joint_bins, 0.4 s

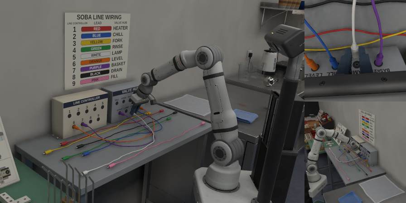R joints 43 17 107 2 32 -4, 481 -389 60, 31 -26 -91, 65 76 0, 13. Torso joints 370. Base. Camera 436 1271 681, -3 -95 -32, -100 0 9

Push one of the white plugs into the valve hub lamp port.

128 134 119 128 131 129 1 128 128 128 128
